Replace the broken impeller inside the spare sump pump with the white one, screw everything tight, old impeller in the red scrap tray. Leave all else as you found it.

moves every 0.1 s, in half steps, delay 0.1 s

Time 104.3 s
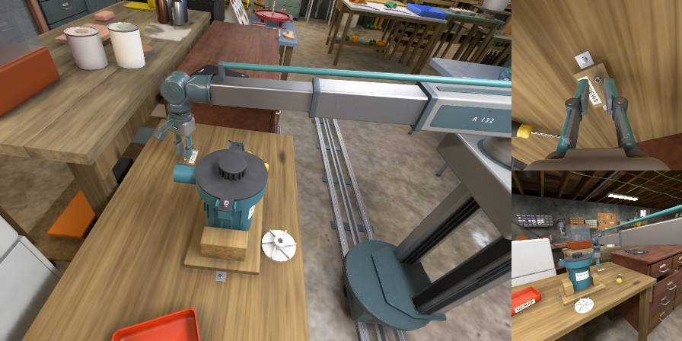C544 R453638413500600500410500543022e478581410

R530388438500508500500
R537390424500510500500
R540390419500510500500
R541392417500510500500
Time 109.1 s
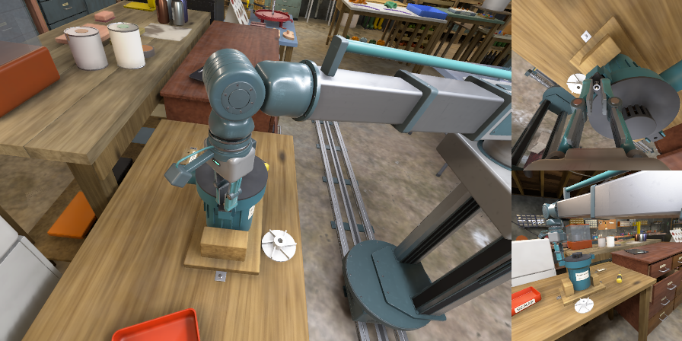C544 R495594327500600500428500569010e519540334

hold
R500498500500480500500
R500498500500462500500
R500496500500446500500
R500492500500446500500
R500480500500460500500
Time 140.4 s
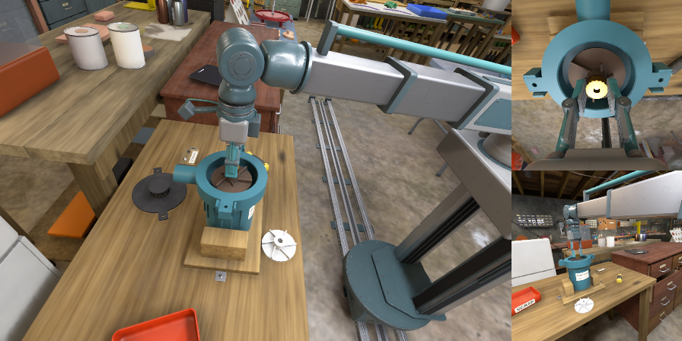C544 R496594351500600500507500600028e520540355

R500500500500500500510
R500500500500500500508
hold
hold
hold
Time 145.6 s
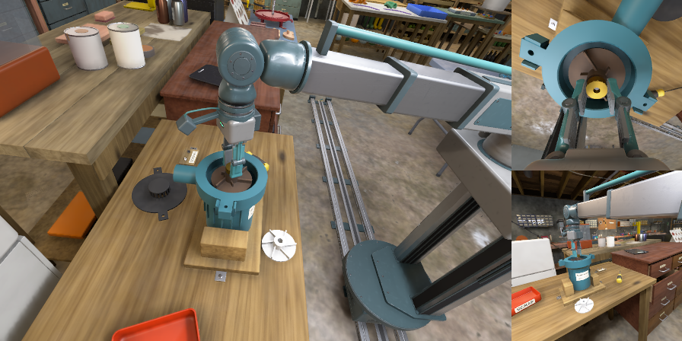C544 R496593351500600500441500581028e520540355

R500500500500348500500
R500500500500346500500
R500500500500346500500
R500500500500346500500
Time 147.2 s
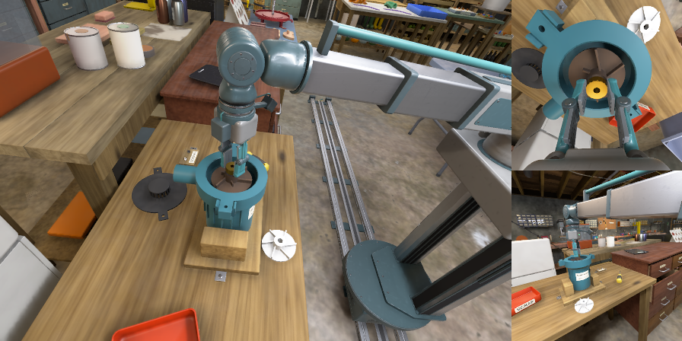C544 R496593351500600501581500441028e520540355

R498500499498348499500
R498500499498348499500
R498500499498346499500
R499500497500346500500
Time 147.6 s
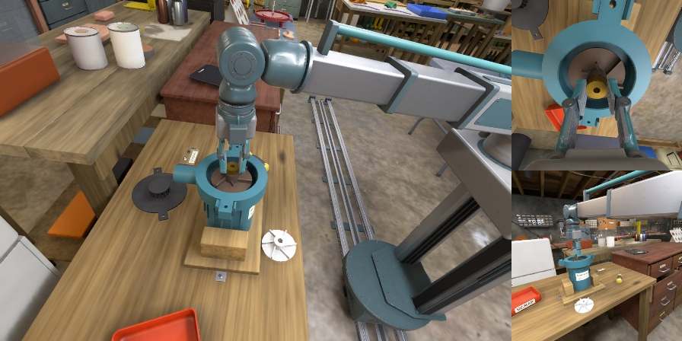C544 R496593351500600500593500536028e520539355

R499500497500346500500
R501500498500346500500
R500500500500374500500
R500500500500422500500
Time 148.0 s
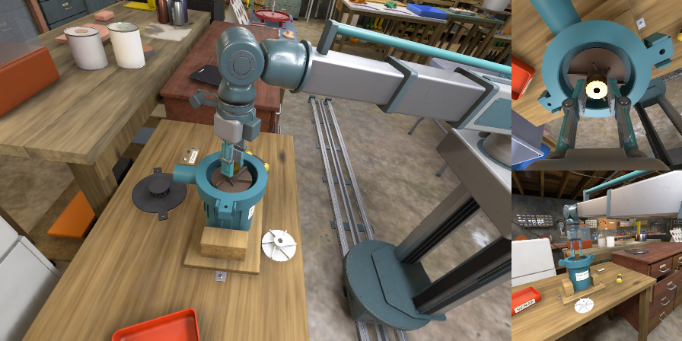C544 R496593351500600500530500596028e520539355

R500500500500466500500
hold
hold
hold
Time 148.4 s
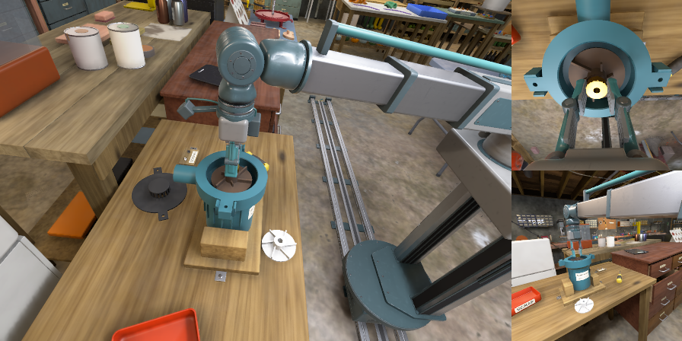C544 R496593351500600500506500600028e520539355

R500500500500500500510
R500500500500500500508
hold
hold
R500500500500508500500
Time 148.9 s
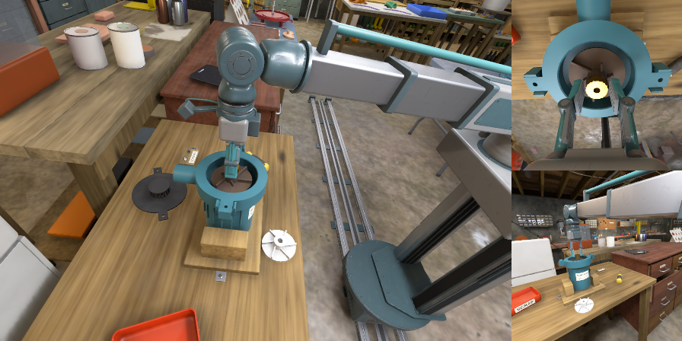C544 R496593351500600500506500600036e520539355

R500500500500550500500
R500500500500598500500
R500500500500634500500
R500500500500648500500
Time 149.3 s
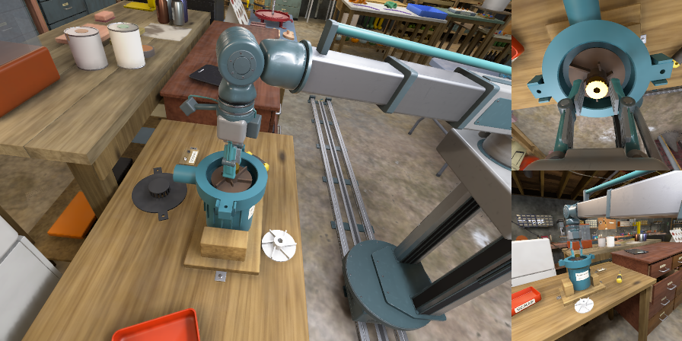C544 R496593351500600500530500596036e520539355

R500500500500652500500
R500500500500652500500
R500500500501654498500
R500500500501654498500
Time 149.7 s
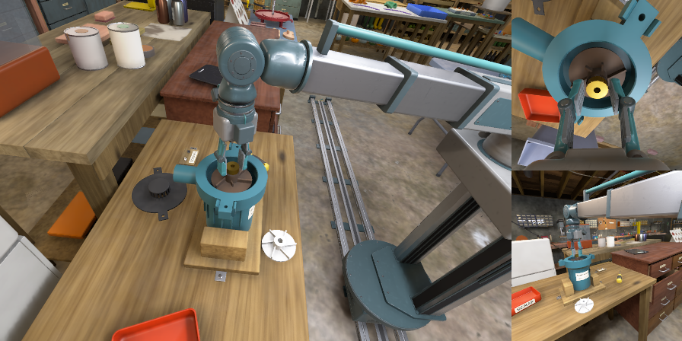C544 R496593351500600500596500528036e520539355

R500500500500654500500
R500502500500652500500
R501500498500652500500
R500500500500652500500
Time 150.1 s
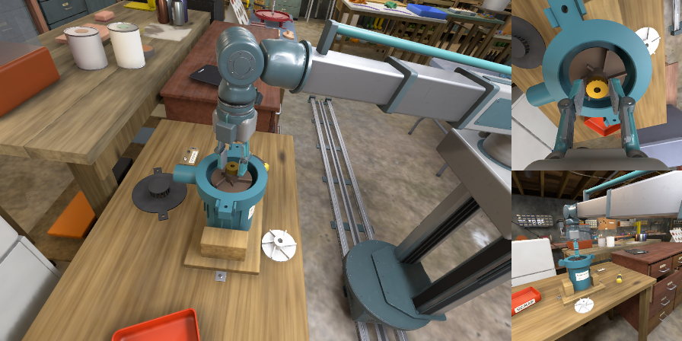C544 R496593351500600500582500443036e520540355

R500500500500654500500
R500500500500654500500
R500500500500654500500
R500500500500652500500
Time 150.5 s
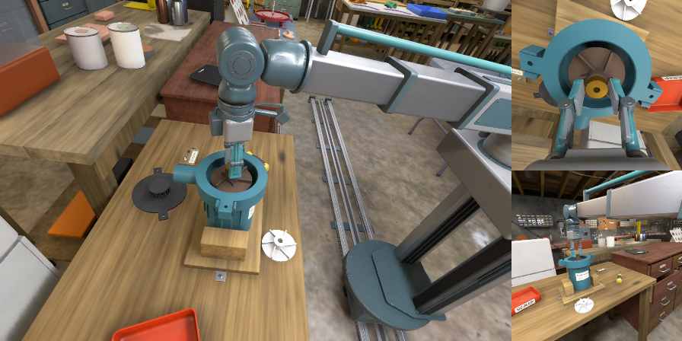C544 R496593351500600500506500400036e520539355

R500500500500652500500
R500500500500654500500
R500500500500654500500
R500500500500654500500
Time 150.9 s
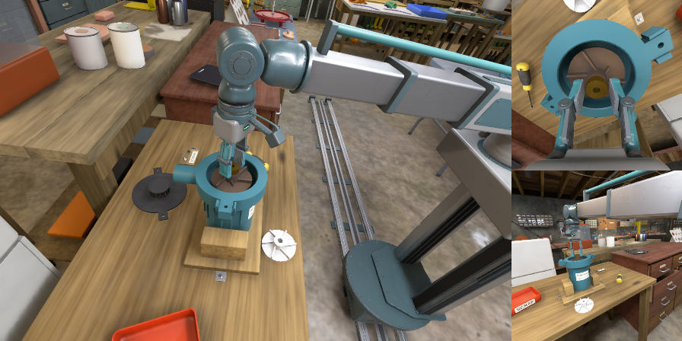C544 R496593351500600500434500425036e520539355

R500500500500652500500
R500500500500652500500
R500500500500654500500
R500500500500654500500
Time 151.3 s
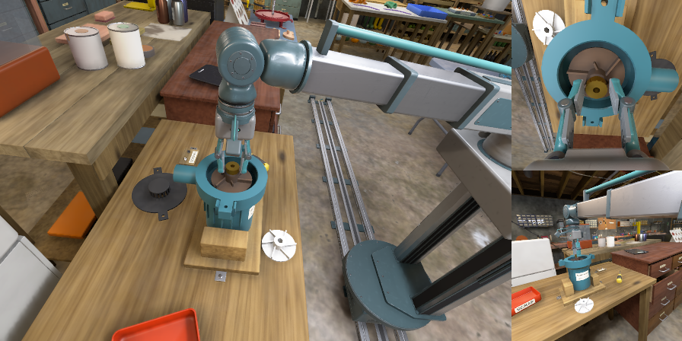C544 R496593351500600500401500516036e520539355

R500500500500654500500
R500500500500644500500
R500500500500604500500
hold
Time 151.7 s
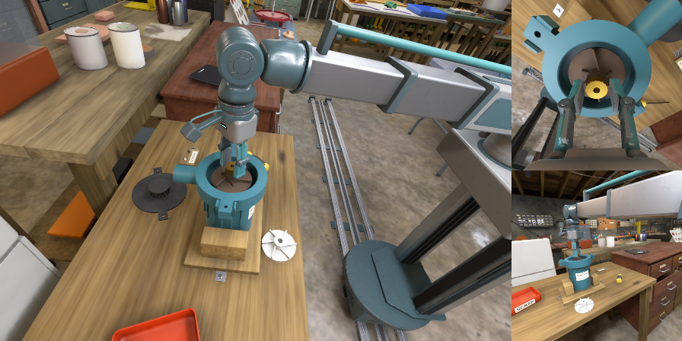C544 R496593351500600500449500586036e520539355

hold
hold
hold
R500500500500500500464
hold
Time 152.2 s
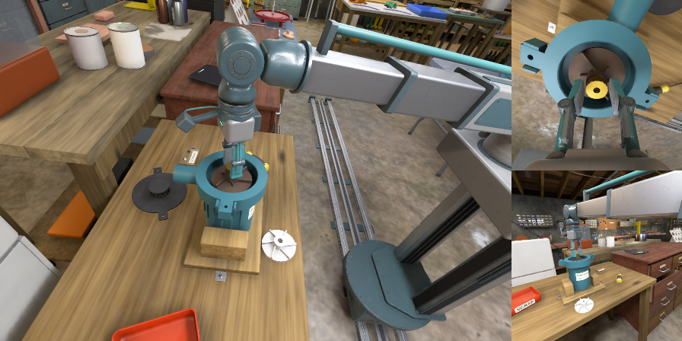C544 R496593351500600500462500592036e520539355

hold
hold
hold
hold
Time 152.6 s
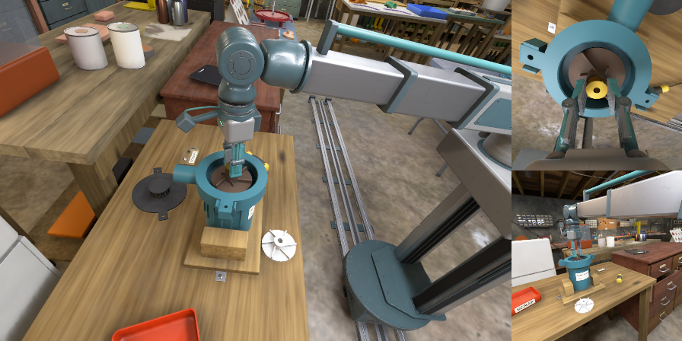C544 R496593351500600500462500592028e520539355

R500500500500492500500
R500500500500450500500
R500500500500402500500
R500500500500366500500
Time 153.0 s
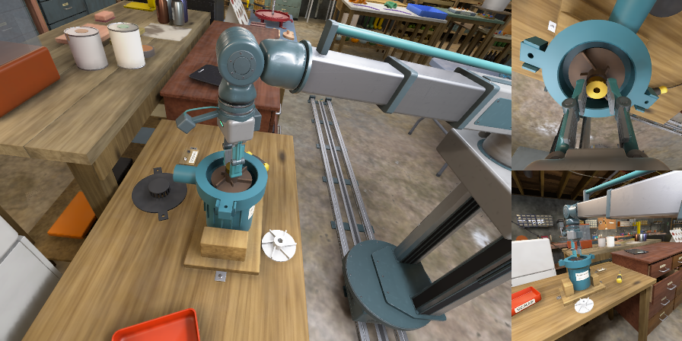C544 R496593351500600500449500586028e520539355

R500500500500352500500
R500500500500348500500
R500500500500346500500
R500498500500346500500
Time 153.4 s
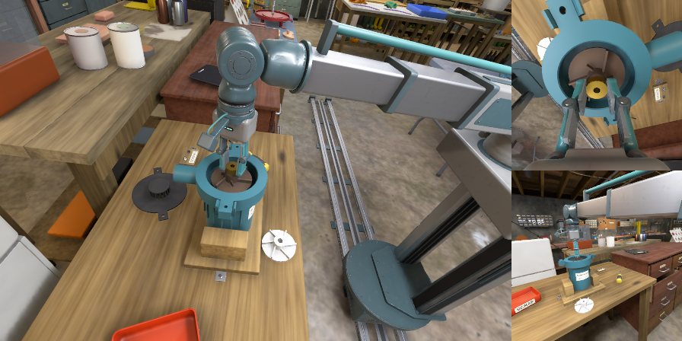C544 R496593351500600500402500518028e520539355

R500498500500346500500
R500498500500348500500
R500498500500348500500
R500498500500348500500
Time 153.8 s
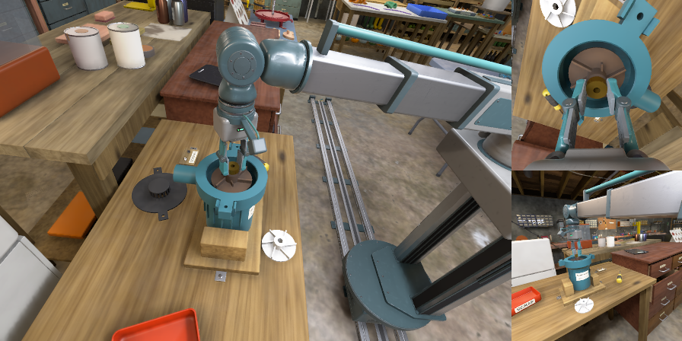C544 R496593351500600500424500435028e520539355

R498498499500346500500
R498498499500346500500
R498498499498346499500
R498498499498346499500
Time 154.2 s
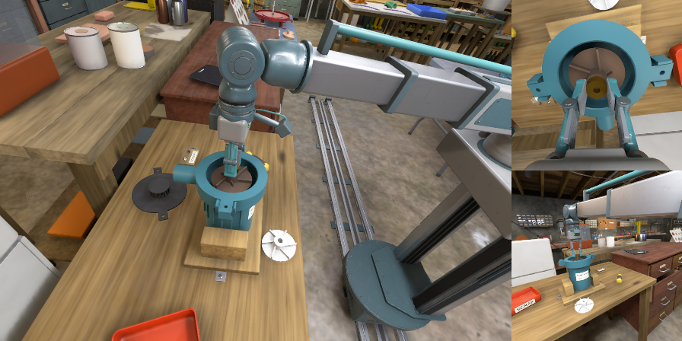C544 R496593351500600500504500400028e520539355

R498498499500346500500
R498496499500346500500
R498496499500346500500
R498496499498348499500
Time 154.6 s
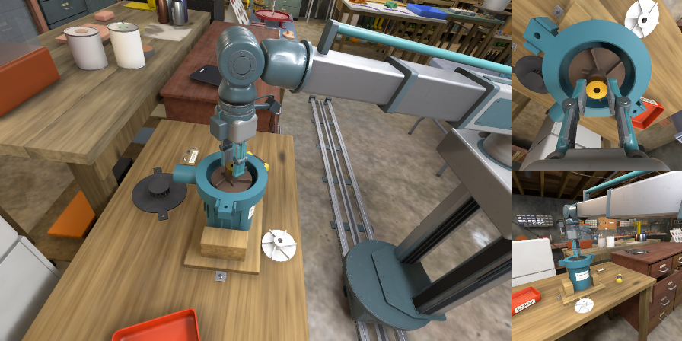C544 R496593351500600500581500441028e520539355

R498496499498348499500
R498496499498346499500
R498496499498346499500
R498496499498346499500
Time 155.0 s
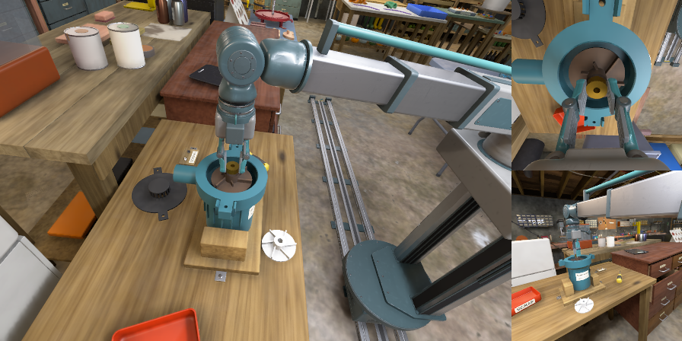C544 R496593351500600500597500526028e520539355

R498496499498346499500
R500496500500346500500
R500496500500356500500
R500496500500396500500
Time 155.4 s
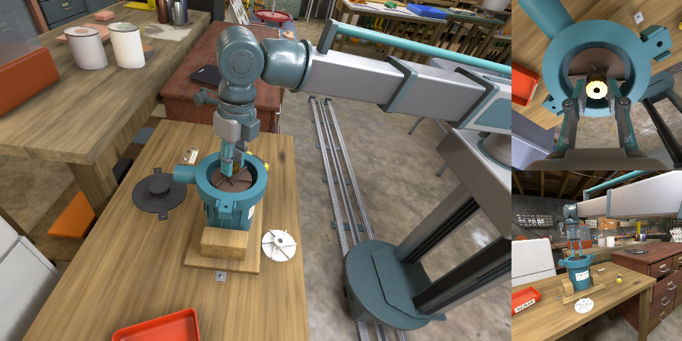C544 R496593351500600500540500592028e520539355

hold
hold
hold
hold
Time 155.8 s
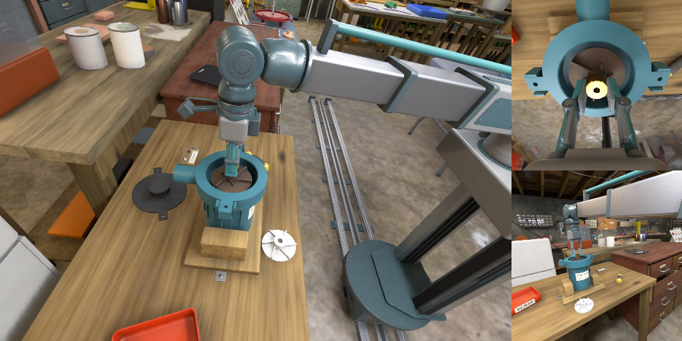C544 R496593351500600500507500600028e520539355

R500500500
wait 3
R500500500500500500510
R500500500500500500508
hold
hold
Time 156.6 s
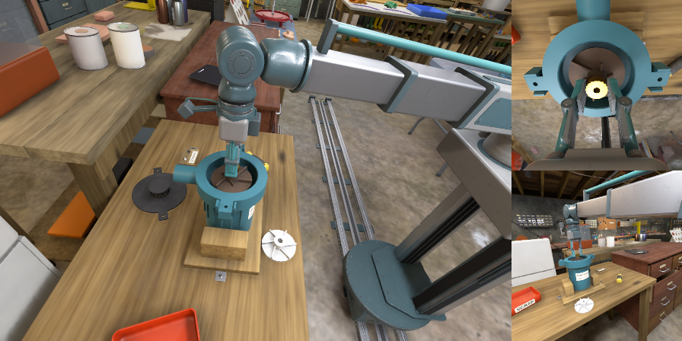C544 R496593351500600500507500600036e520539355

R500500500500504500500
R500498500500538500500
R500496500500586500500
R500496500500624500500
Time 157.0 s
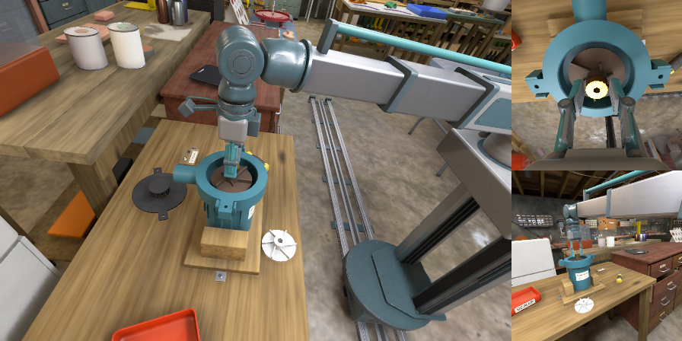C544 R496593351500600500525500597036e520539355

R500498500500642500500
R500500500500648500500
R500502500500650500500
R500502500500650500500
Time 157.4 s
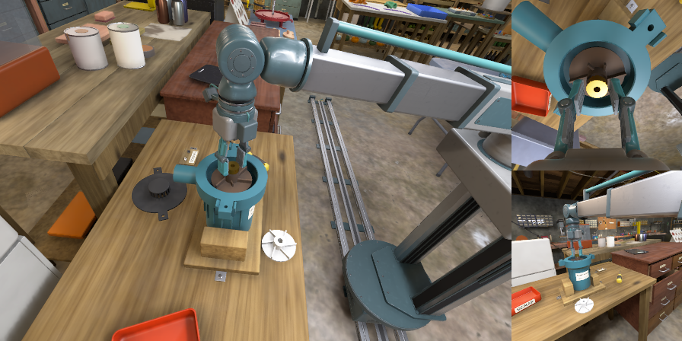C544 R496592351500600500589500545036e520539355

R500502500500648500500
R500500500500648500500
R500500500500648500500
R500500500500650500500
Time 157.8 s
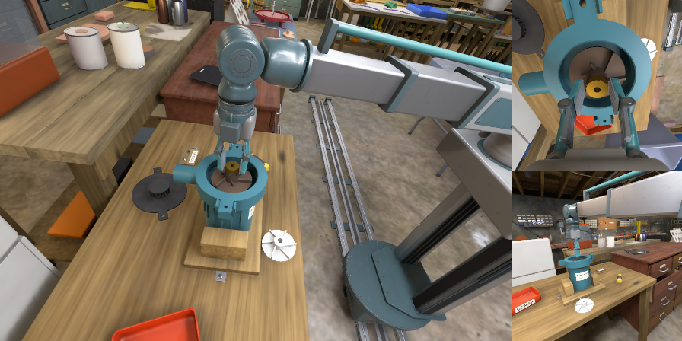C544 R496593351500600500592500461036e520539355

R500502500500650500500
R500502500500650500500
R500502500500648500500
R500500500498648499500
